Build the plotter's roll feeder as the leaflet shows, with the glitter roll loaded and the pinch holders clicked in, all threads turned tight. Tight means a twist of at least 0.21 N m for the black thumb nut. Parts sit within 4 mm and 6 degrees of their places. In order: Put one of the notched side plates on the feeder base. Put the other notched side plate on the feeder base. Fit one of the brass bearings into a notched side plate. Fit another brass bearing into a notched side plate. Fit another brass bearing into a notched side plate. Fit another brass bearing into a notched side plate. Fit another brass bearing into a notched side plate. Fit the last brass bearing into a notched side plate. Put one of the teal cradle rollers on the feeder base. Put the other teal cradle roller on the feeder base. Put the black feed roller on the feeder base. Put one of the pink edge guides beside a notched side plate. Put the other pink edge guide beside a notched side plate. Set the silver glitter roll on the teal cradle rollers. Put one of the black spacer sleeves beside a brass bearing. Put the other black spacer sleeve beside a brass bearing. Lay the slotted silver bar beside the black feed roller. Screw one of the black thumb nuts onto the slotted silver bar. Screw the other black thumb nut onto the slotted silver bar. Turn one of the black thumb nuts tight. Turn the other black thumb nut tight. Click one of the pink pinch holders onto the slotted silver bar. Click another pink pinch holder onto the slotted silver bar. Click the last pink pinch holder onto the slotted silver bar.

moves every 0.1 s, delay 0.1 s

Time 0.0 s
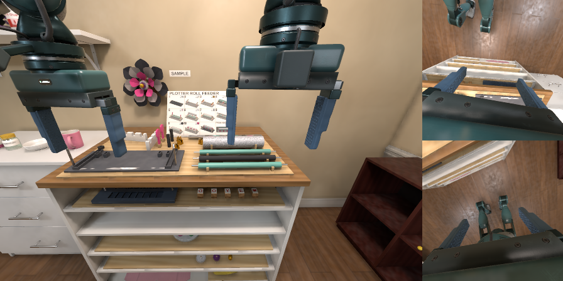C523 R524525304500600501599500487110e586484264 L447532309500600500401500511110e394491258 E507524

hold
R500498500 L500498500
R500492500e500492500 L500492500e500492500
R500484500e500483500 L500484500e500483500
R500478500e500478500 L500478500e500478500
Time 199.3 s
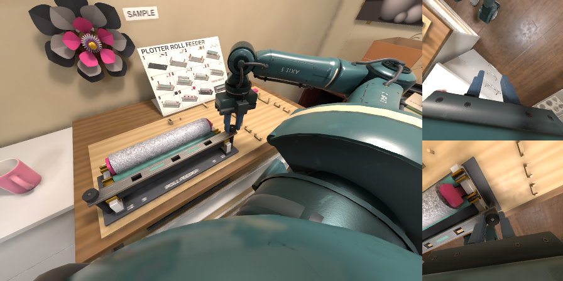C545 R518583347499600500594501533028e591537331 L389564224500600500459500409037e391533152 E455545

L504500506500489500500
L507500511500480500500
L511500516500470500500
L515500521500461500500e491490520
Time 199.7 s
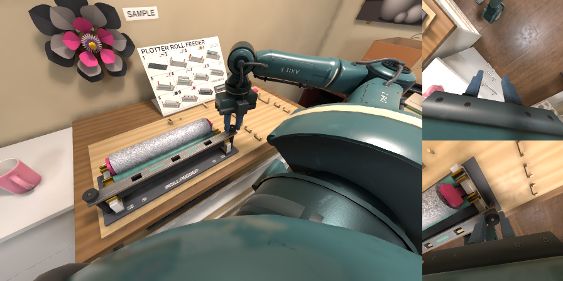C545 R518583347499600500594501533028e591537331 L391564227499600500474500403041e390532155 E455545

L516501523500455500500
L517500525500452500500
L517500525501452499500
L517500525501452500500
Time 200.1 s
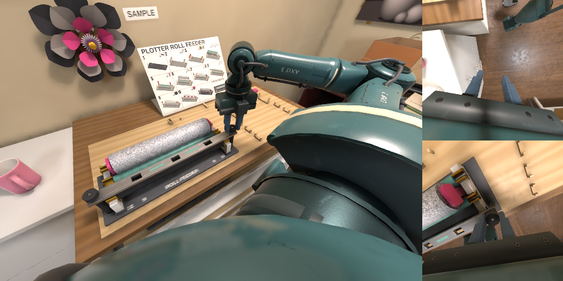C545 R518583347499600500594501533028e591537331 L398565236499600499535500407041e386528165 E455545

L517500525500452500500
L517500525500452500500e495487529
L517500525501452500500e497486527
L517500525501452500500e499486529
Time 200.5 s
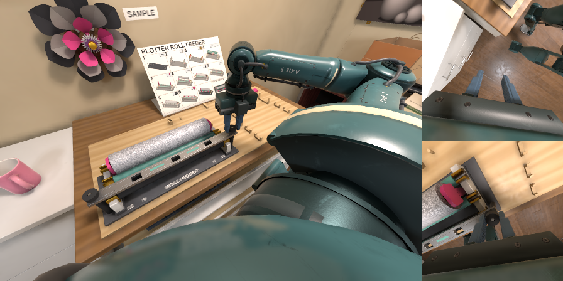C545 R518583347499600500594501533028e591537331 L405565247499600499588500452041e383524177 E455545

L517500525501451500500e500488529
R499500500500500500500 L517500525501452500500e501488529
L517500525500452499500e503486529
L517500525500452499500
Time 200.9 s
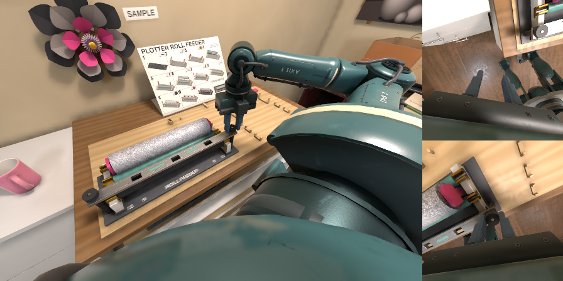C545 R518583347499600500594501533028e591537331 L412565258499600500598501521041e383518190 E455545

L517501525500452500500
L517500525500452501500
L517500525501452500500
L517500525501452500500
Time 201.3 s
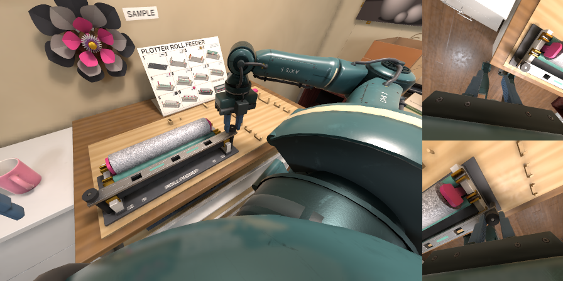C545 R518583347499600500594501533028e591537331 L420565269499600499561501579041e385512203 E455545

L516501525500452500500
L517505525500452500500e514486527
L516511525500453500500
L515520522501458500500
